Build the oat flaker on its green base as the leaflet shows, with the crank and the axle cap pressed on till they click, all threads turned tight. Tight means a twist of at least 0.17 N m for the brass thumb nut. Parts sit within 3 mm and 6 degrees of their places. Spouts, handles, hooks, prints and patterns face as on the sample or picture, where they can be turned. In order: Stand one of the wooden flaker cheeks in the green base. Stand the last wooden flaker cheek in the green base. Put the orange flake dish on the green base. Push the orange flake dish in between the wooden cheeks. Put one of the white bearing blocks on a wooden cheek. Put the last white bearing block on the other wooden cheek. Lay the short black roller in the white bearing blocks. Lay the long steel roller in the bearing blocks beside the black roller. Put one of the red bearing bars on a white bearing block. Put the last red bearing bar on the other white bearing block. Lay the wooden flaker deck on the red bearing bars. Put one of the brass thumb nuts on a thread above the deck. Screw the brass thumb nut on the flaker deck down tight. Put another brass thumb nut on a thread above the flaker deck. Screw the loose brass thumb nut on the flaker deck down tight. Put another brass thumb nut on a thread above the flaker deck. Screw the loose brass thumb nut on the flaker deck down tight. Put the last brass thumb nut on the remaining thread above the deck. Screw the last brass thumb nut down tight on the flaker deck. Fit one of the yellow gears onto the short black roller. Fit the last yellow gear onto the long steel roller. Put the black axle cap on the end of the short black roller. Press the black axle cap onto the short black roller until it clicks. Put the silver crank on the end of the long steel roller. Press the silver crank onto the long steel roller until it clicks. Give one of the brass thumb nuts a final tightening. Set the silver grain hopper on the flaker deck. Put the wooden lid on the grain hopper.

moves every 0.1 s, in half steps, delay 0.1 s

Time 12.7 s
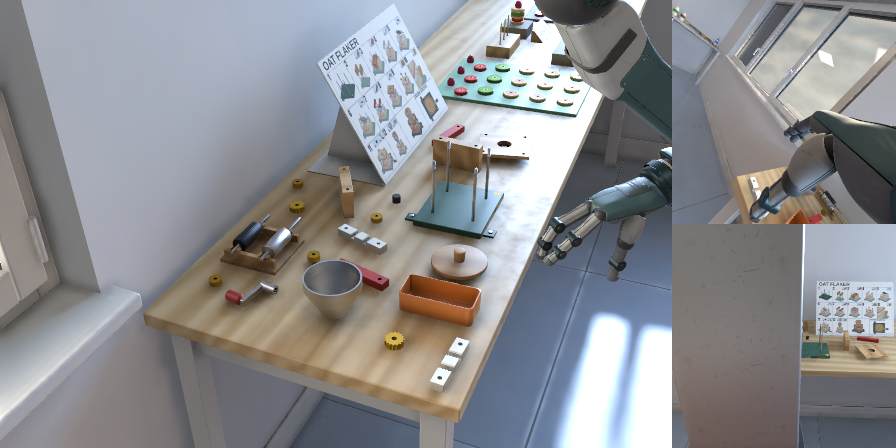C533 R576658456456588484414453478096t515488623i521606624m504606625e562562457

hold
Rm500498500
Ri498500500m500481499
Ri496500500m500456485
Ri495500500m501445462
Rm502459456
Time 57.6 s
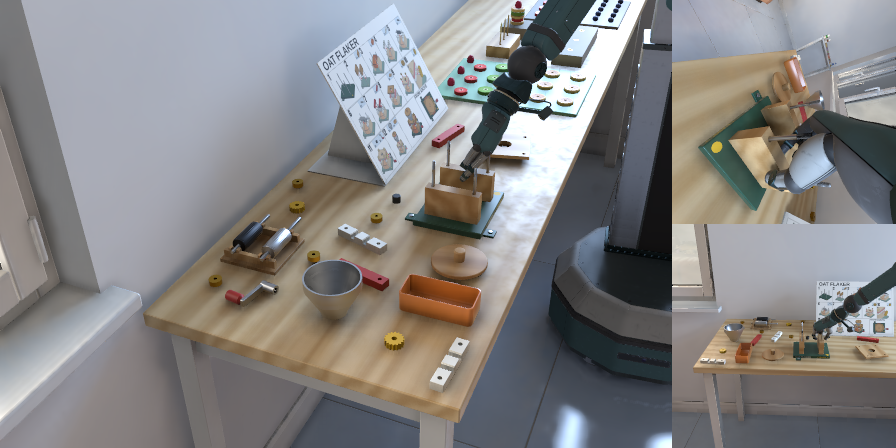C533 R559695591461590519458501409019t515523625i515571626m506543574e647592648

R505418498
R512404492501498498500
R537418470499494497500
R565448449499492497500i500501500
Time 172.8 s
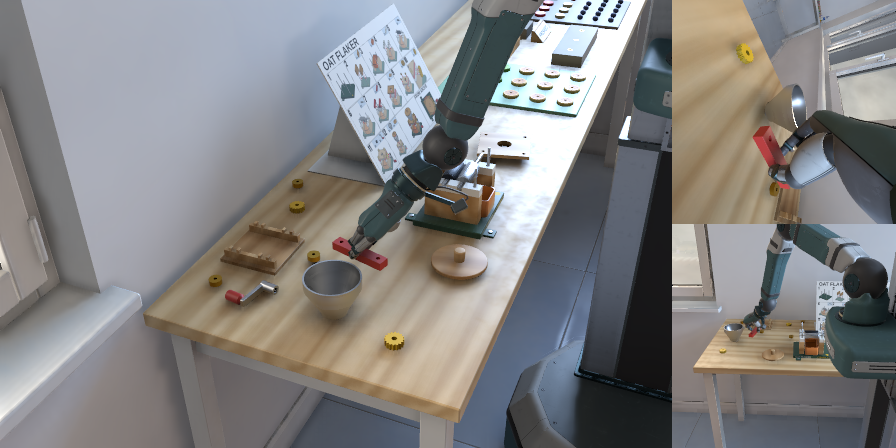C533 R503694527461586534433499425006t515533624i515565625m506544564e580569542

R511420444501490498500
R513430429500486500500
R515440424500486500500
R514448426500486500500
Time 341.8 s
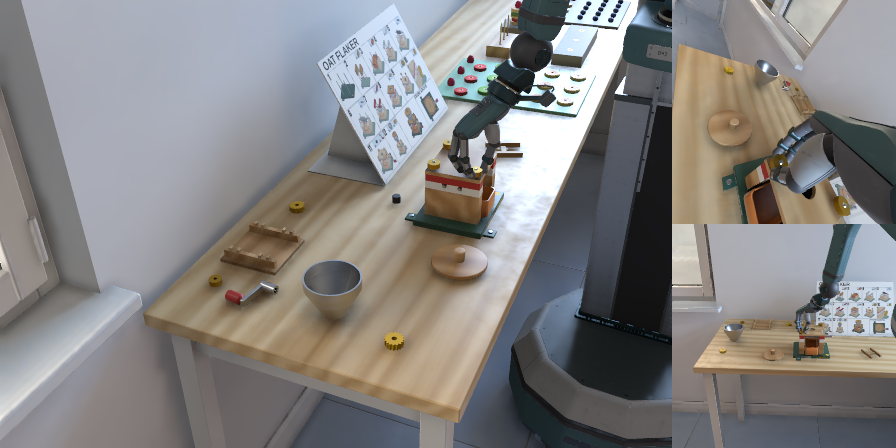C533 R559681566504599489402501478013t512531623i523558625m503560625e610545592

R498498514482526497500t511538482m501485494
R498498514482526497500
R499500517481526499500
R499500517481526499500t510538482m502486494
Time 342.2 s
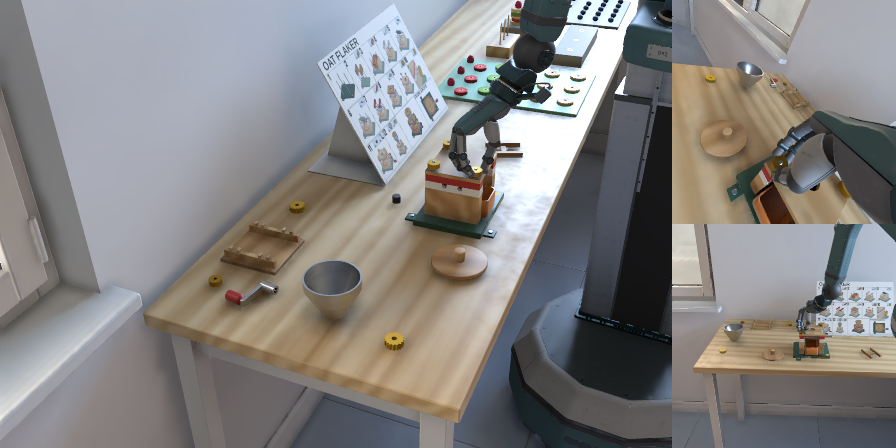C533 R558680566502597476400501495013t509530623i523557625m503559624e610546593

R502500516483522499500
R502500516486518498500
R503500514492512499500
R503500508496506498500
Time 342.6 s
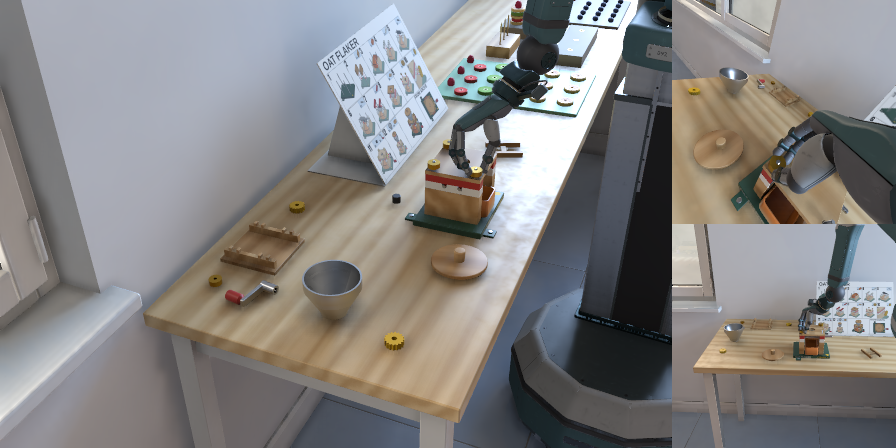C533 R558680567498594465400501509013t509531623i522559626m504557624e609546594

Rm501491496
hold
R499500502500500500500
hold
hold
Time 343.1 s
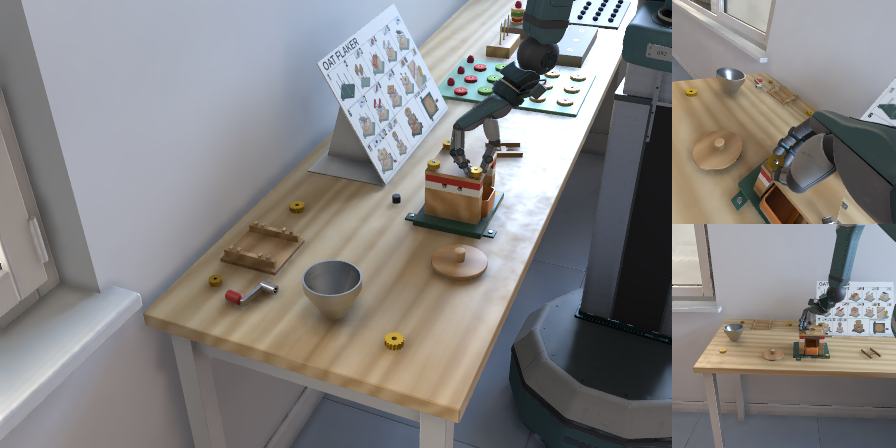C533 R558680567498593464401502510011t510531623i522559626m504555623e608547594

Rt508537482i497471485
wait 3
R500500500
Rt508536483i497473486m500493497
Rt504518494i498486495m500497499
Rt500499500i500501500m501500500
Rt500498500i500502500m501502500
Rt500496500i500504500m500504500
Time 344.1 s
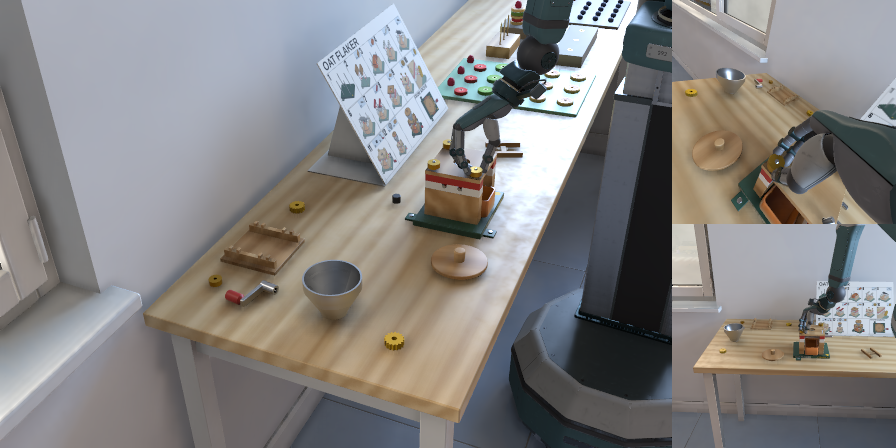C533 R558680567498593464401502510013t509530623i522560626m504556623e608547594

Rt502493500i499509499m500511501
Rt505494501i499509499m500513502
Rt505498501i499505500m500513502
Rm500511502
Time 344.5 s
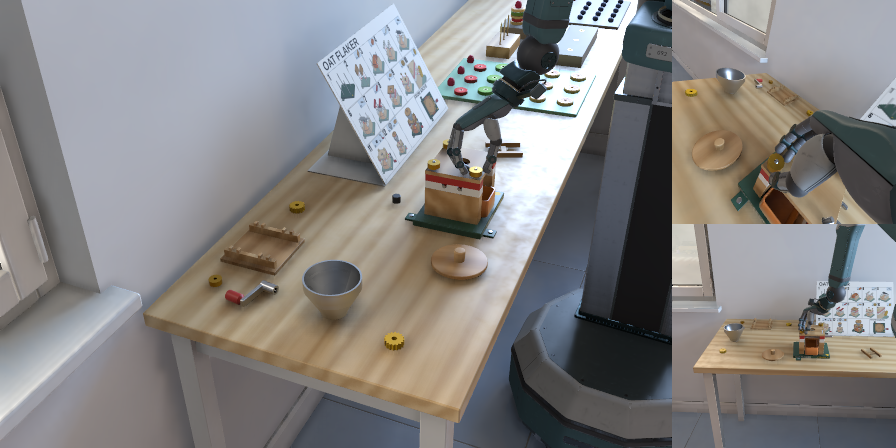C533 R558680567498593464401502510028t511524623i522568625m504564623e609547594

Rt502502500i500499500m500509502
Ri500499500
hold
Rm499504502
hold
Rm499503503
R500500500
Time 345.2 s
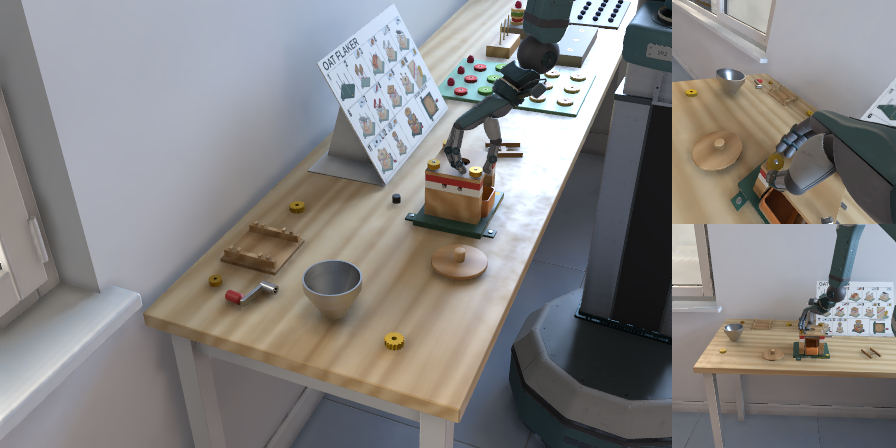C533 R558680567498593464401501510030t515525624i521569626m504571624e609546594

hold
Rm499503502
Rm500502502
Rm500502501
Rt501496501i500504500m500506501
Rm500507500
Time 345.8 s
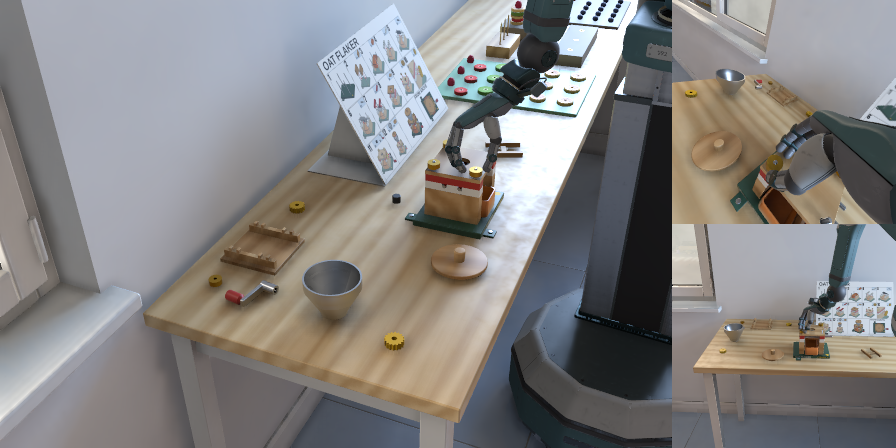C533 R558680567498593464401501510030t515525624i521569626m504570626e609546594

Rt500497500
Rm499506500
hold
hold
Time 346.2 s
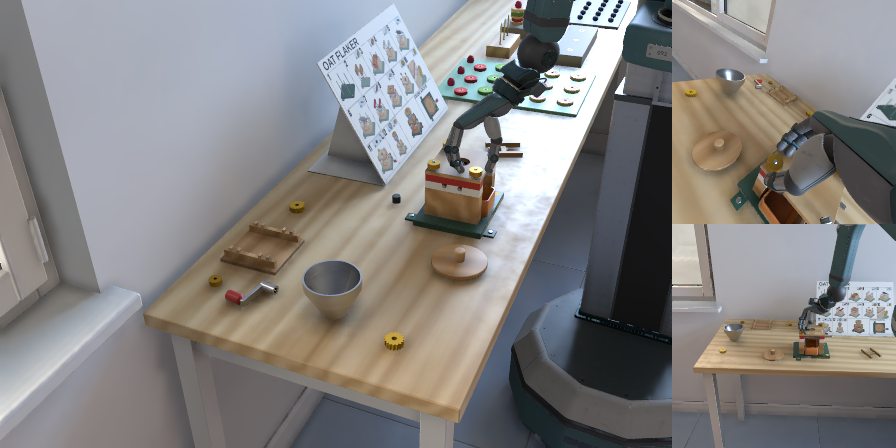C533 R558680567498593464401501510037t515521624i521573626m504574625e609546594

Rm500503501
Rm500502501
R497494503
R495476511502500501500
R485466531504502500500m500499500
R468470560509504499500m500497499
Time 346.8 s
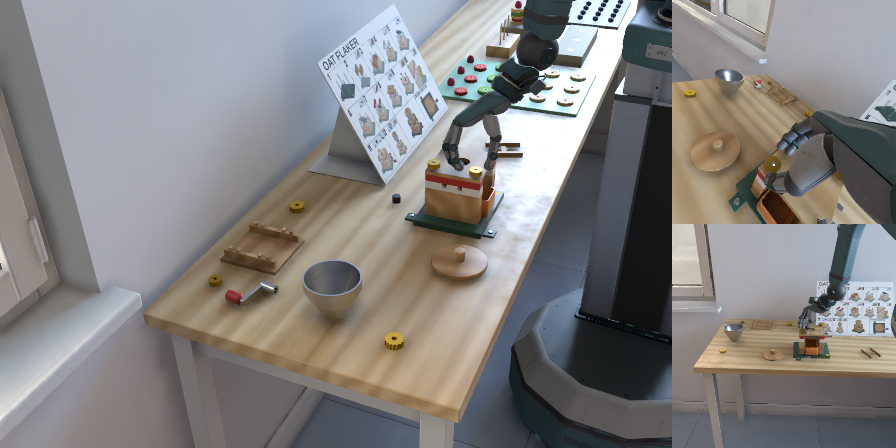C533 R558678568498594465401501510039t515521624i521573626m504577626e610544595

R453480580513506501500
R446486588514506502500m500498500
R446490592515506500500
R449492596515504500500
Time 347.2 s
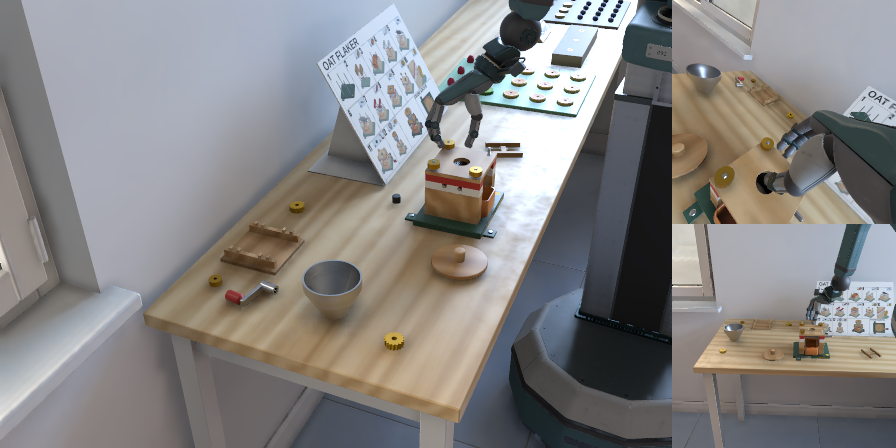C533 R549673584496596473401500514037t515521624i521573626m504574625e611541604

R451498596515504500500
R451510596515504500500
R456522594513504499500
R463534587512502498500
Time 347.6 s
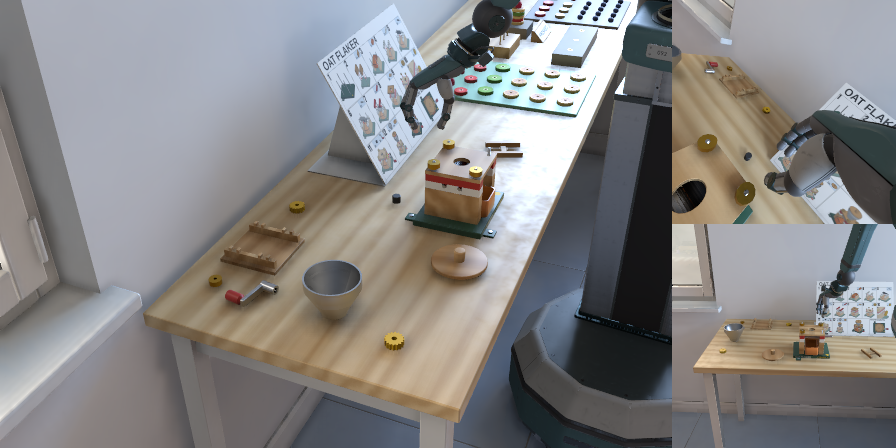C533 R538673604496599483401499517037t515521624i521573626m504573626e608543613

R471540573512502498500
R482536553
R490524533504502500500
R498510514
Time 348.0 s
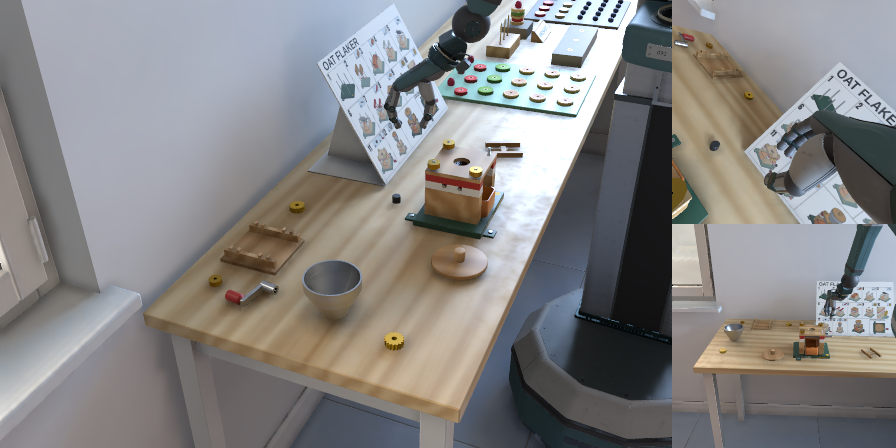C533 R532681619497600491402499519037t515521624i521573626m504573626e602550620

hold
hold
hold
B503500504
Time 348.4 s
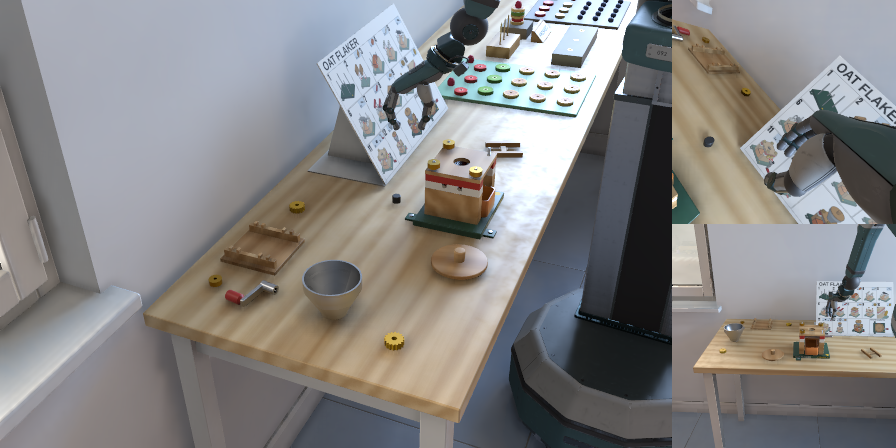C533 R532682621497600491402499519037t515521624i521573626m504573626e601551621

B514500515
B525501527
B528501531
B519500520
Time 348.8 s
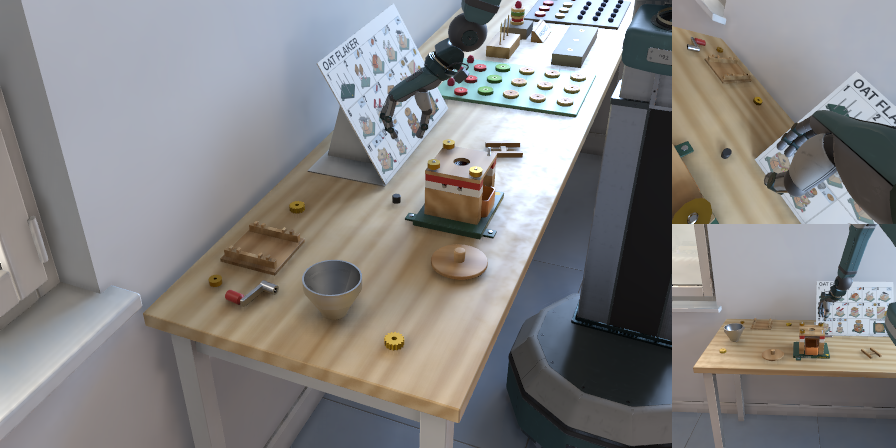C533 R529682606498600491401499513037t515521624i521573626m504573626e599551613

B509500506
B508500499
B517500499
R497502492 B528500500
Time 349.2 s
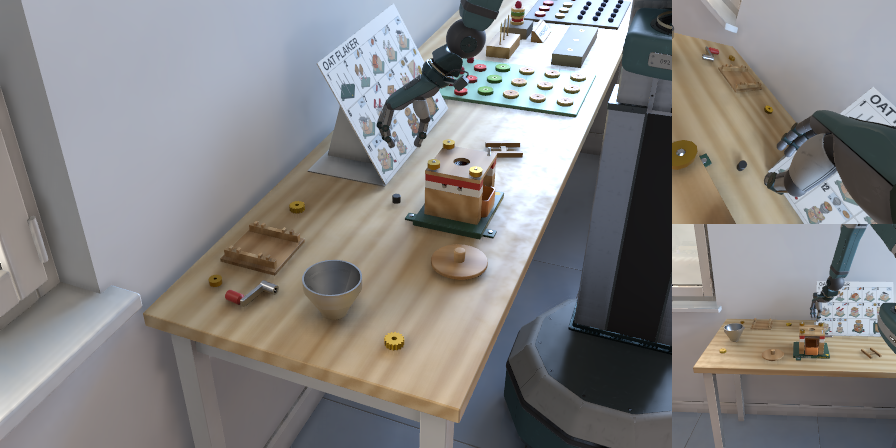C533 R527682600498600491401499511037t515521624i521573626m504573626e597551605

B537500500
B544500500
B551500500
B558500500
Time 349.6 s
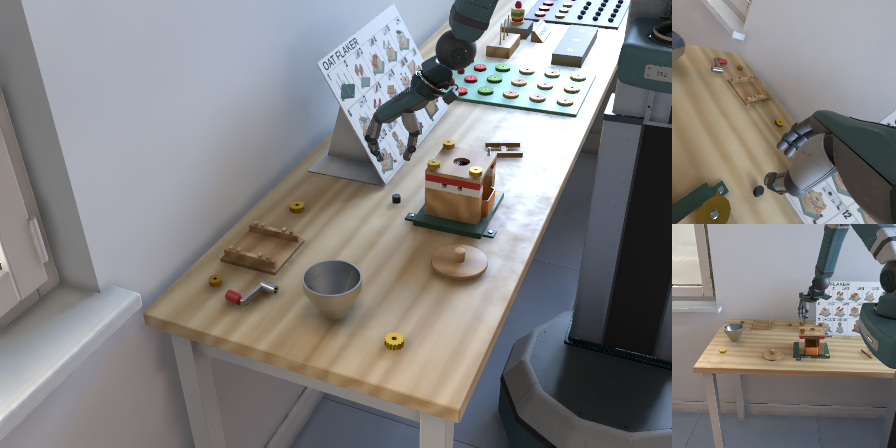C533 R520682584498600491401499511037t515521624i521573626m504573626e590551591

B563500500
B566500501
B568500501
B570500501
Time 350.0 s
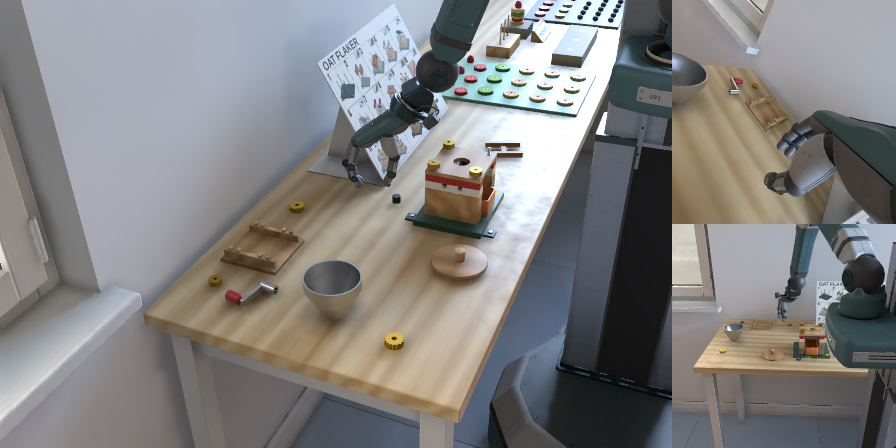C533 R508682559498600491401499511037t515521624i521573626m504573626e579551567

B570500500
B568500500
B566500500
B562500500
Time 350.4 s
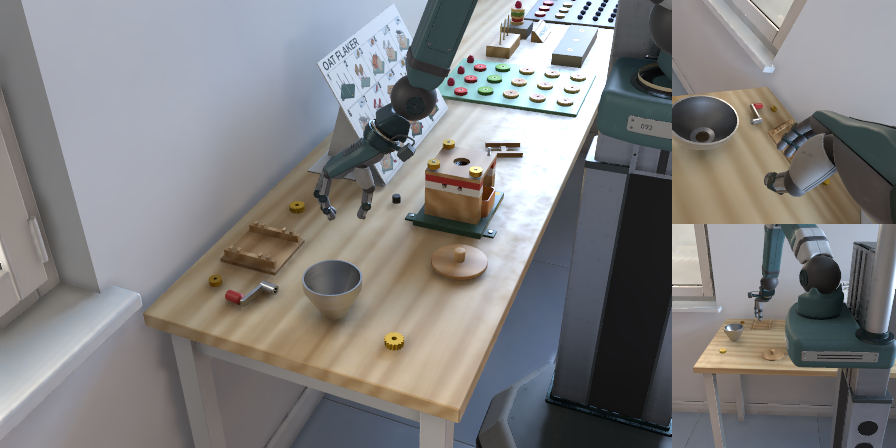C533 R495682531498600491401499511037t515521624i521573626m504573626e566551540

B558500500
B551500500
B544500501
B536500500
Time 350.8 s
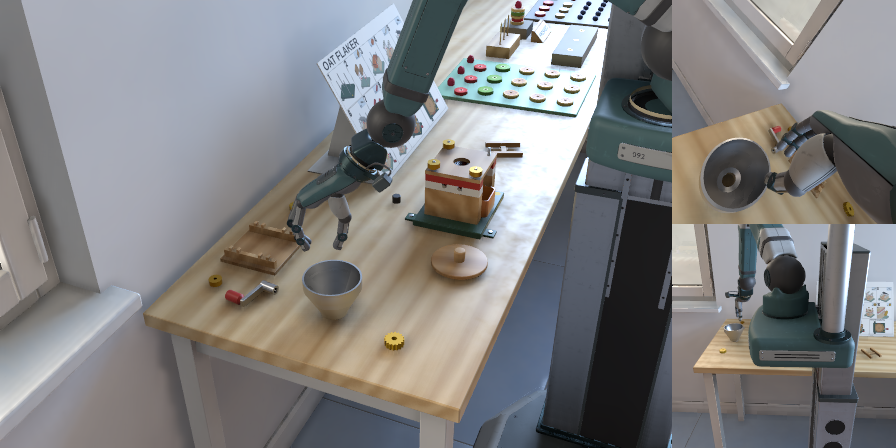C533 R485682510498600491401499511037t515521624i521573626m504573626e555551517

B528500500
B519500500
B510500500
hold
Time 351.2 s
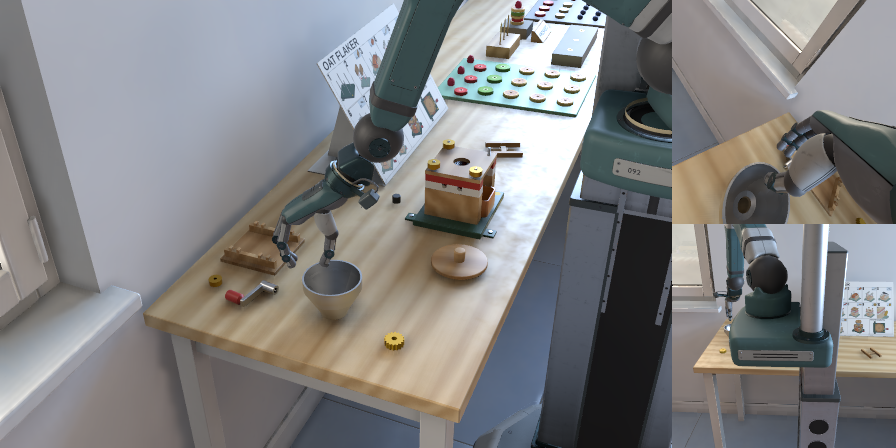C533 R480682500498600491401499511037t515521624i521573626m504573626e550551506

hold
hold
hold
hold
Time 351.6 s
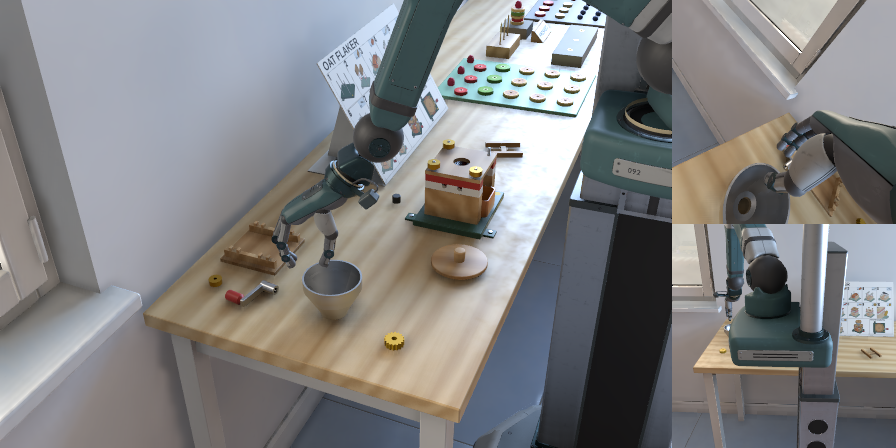C533 R480682500498600491401499511037t515521624i521573626m504573626e550551505

hold
R480506511
R456516523503502499500
R433524535503502499500
